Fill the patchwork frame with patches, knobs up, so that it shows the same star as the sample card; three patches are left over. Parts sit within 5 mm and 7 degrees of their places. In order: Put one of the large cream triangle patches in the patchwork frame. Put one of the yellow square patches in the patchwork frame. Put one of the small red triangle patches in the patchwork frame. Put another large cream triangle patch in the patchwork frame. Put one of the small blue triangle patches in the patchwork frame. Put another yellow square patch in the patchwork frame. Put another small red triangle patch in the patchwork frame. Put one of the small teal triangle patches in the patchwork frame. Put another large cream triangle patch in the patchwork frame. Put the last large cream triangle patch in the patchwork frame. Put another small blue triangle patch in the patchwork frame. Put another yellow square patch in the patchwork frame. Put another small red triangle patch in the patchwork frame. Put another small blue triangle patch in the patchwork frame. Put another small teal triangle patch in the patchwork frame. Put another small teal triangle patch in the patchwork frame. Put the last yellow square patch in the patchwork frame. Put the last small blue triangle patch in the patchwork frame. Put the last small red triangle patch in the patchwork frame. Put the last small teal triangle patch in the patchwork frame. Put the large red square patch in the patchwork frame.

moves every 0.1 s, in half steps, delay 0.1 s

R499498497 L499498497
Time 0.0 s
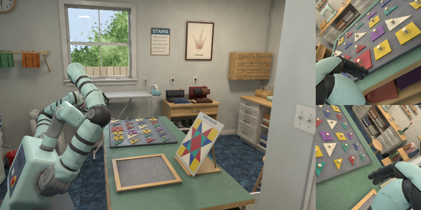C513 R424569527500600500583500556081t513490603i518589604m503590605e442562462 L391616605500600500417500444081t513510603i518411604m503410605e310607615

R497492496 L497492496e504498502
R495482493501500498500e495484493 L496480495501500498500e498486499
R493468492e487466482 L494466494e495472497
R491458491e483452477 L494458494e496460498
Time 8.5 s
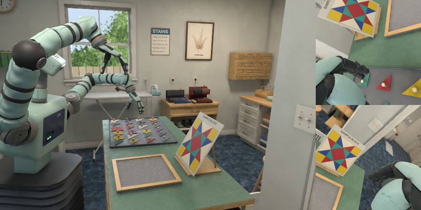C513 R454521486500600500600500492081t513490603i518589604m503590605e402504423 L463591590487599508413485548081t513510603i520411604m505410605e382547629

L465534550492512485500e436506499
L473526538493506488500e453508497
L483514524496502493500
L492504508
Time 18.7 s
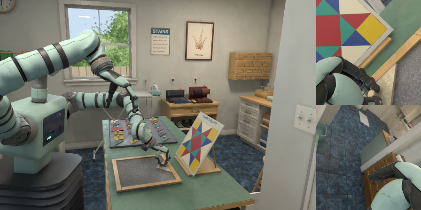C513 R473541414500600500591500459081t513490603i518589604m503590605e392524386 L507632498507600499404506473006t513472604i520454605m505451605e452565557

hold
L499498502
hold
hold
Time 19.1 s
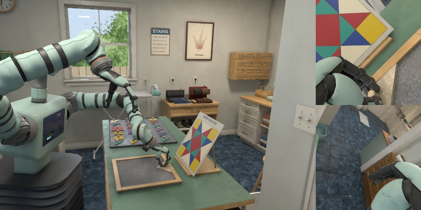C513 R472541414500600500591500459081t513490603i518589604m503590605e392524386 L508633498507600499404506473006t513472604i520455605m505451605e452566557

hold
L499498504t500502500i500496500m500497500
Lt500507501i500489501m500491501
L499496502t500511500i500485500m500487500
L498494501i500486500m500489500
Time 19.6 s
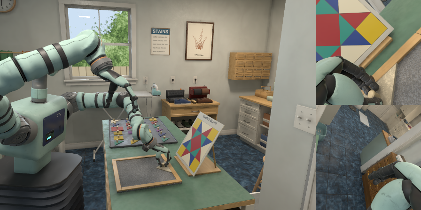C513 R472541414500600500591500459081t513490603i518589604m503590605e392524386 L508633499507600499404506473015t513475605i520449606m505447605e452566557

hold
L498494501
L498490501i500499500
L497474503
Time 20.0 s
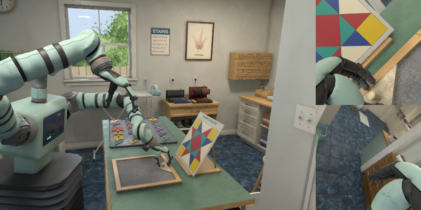C513 R472541414500600500591500459081t513490603i518589604m503590605e392524386 L508632498507600499404506473032t513483604i520438606m505438605e452566557

L498458506
L495460517500498500500
L490466535500492500500
L483466568499484502500e491464545
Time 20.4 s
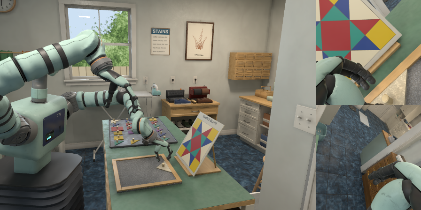C513 R472541414500600501591500459081t513490603i518589604m503590605e392524386 L508625501507600499404507471033t513483604i520438606m505438605e452561559

L479466598501478502500
L474478615501474502500
L472492621501472504500
L473496623501470504500
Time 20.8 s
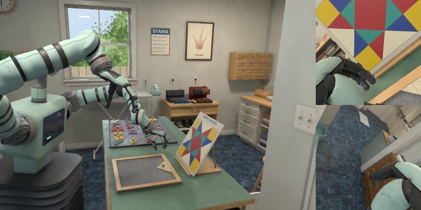C513 R472541414500600501591500459081t513490603i518589604m503590605e392524386 L503620522506600500411506455033t513483604i520438606m505438605e448554574

L473498623501470502500
L472498623501470502500
L472498623499470504500
L472498623499470504500
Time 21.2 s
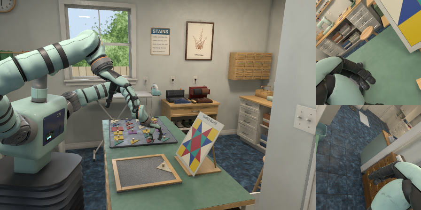C513 R472541414500600500591500459081t513490603i518589604m503590605e392524386 L497620549504600501423504437033t513483604i520438606m505438605e441550591

L471498625501472502500
L473498625501472502500
L473498623501470502500
L472498621499470502500
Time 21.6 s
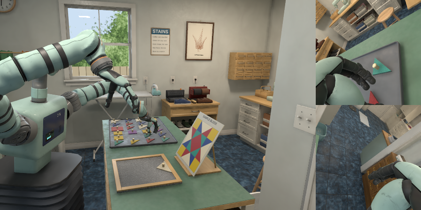C513 R472541414500600500591500459081t513490603i518589604m503590605e392524386 L492620577503600501438502421033t513483604i520438606m505438605e429549607

L472496621499470502500
L472496621501472502500
L472498621499472502500
L473498617499472502500
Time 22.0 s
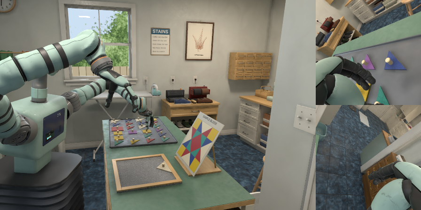C513 R472541414500600500591500459081t513490603i518589604m503590605e392524386 L487620600501600501455501411033t513483604i520438606m505438605e416550618

L473500609499474502500
L481500582500480500500
L488500551502488501500
L493498523502494501500
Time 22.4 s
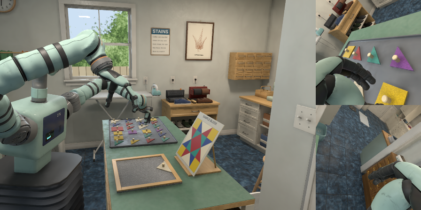C513 R472541414500600500591500459081t513490603i518589604m503590605e392524386 L481620625500600499473499404033t513483604i520438606m505438605e407551624

hold
hold
hold
hold
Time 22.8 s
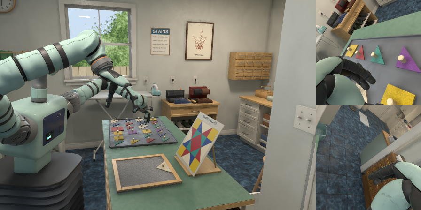C513 R473541414500600500591500459081t513490603i518589604m503590605e392524386 L481621627500600500475500403033t513483604i520438606m505438605e407552624

hold
L499496498
L497496495
hold
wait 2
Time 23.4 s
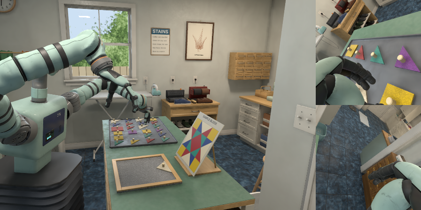C513 R472541414500600500591500459081t513490603i518589604m503590605e392524386 L481620626500600500475500403033t513483604i520438606m505438605e407551624

L498520501t500495500i500506500m500504500e512498493
L498542501e519506493
L498544499i500506500m500504500
L496538499t500496500i500506500m500504500
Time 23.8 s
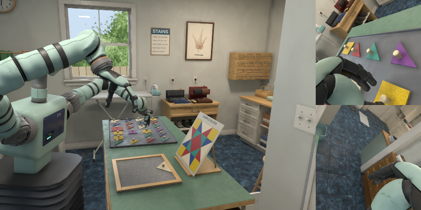C513 R472541414500600500591500458081t513490603i518589604m503590605e392524386 L481625626500600500475500403027t513480604i520442606m505440605e409552623

L496528501t500497500i500506500m500504500
L498518499t500497500i500506499m500504500
Lt500496500i500506499m500504500
L498498499i500505500m500504500
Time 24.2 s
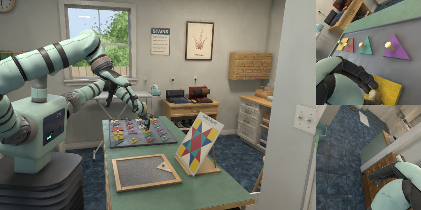C513 R472541414500600500591500459081t513490603i518589604m503590605e392524386 L481633626500600500475500403016t513476604i520449605m505445605e411554623

Lt500496500m500504500
Lt500496500m500504500
Lt500496500m500504500
L498494499t500496500m500504500
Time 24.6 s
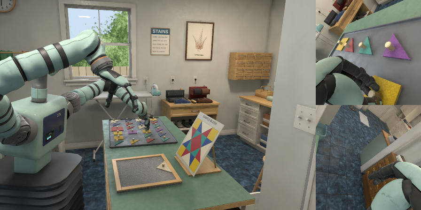C513 R472541414500600500591500459081t513490603i518589604m503590605e392524386 L481633627500600500475500403008t513472604i520453606m505450605e411554623

L498480499t500500499i499502500m500499500
L497462497m500499500
L497446497
L496442499t500499500i500502499
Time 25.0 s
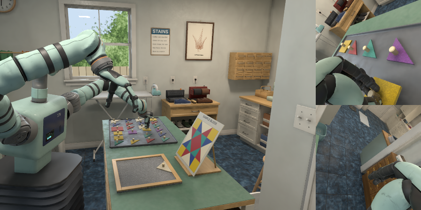C513 R473541414500600500591500459081t513490603i518589604m503590605e392524386 L481628626500600500475500403007t513472604i520454606m505450605e409553623

L498462499i500499499
Lm500501500
L498496499
Li500501500
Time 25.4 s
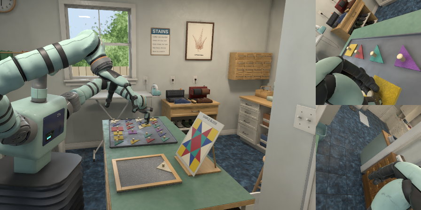C513 R472541414500600500591500458081t513490603i518589604m503590605e392524386 L481622626500600500475500403007t513471604i520454605m505450605e407551624

L499496498
L501490482501504498500
L505482462501510498500
L511480430502520501500
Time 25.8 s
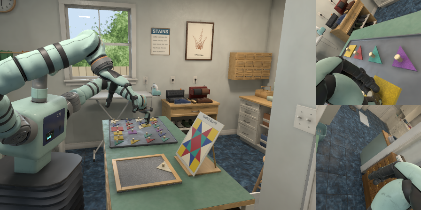C513 R472541414500600500591500459081t513490603i518589604m503590605e392524386 L481621624501600500473500404006t513471604i520455605m505450606e407551624

L519480402502526501500
L522486386502530501500e546488471
L523494382501532502500
L522496384500532500500
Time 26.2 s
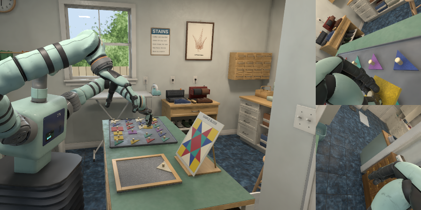C513 R472541414500600500591500458081t513490603i518589604m503590605e392524386 L486618602500600502453502412006t513471604i520455605m505450606e414549620

L521496381500534500500
L521496381500534500500
L521496383500532500500
L521498383500532500500
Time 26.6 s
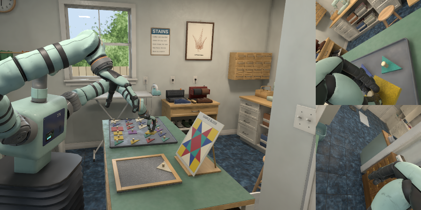C513 R472541414500600500591500458081t513490603i518589604m503590605e392524386 L491618576500600503432502426006t513471604i520455605m505450606e426549611

L521498381501532498500e554498434
L521498383501532498500
L522496384500532500500
L522494384500534500500
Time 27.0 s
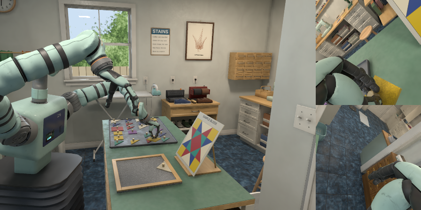C513 R473541414500600500591500459081t513490603i518589604m503590605e392524386 L496618549501600504417503445006t513471604i520455605m505450606e437549596

L522496384501534498500
L522496384501532498500
L522496384499532498500
L522498386499534498500
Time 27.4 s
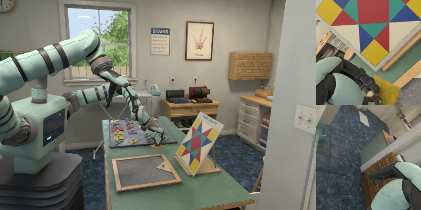C513 R472541414500600500591500458081t513490603i518589604m503590605e392524386 L501618526502600505407503465006t513471604i520455605m505450606e446551580

L522498386501534496500
L522496386499534496500
L522500386499532498500
L522514392499530498500
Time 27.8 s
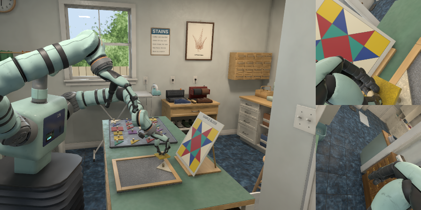C513 R472541414500600500591500458081t513490603i518589604m503590605e392524386 L506618500504600505401504490006t513471604i520455605m505450606e451557562

L519528404499528496500e498542418
L515530432499522496500
L508522463499514498500
L504512487
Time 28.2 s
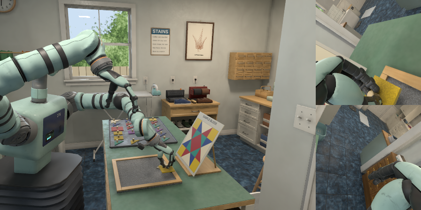C513 R472541413500600501591500458081t513490603i518589604m503590605e392524386 L511624477505600505401505511006t513471604i520455605m505450606e451565544

hold
hold
L499496504499500498500
hold
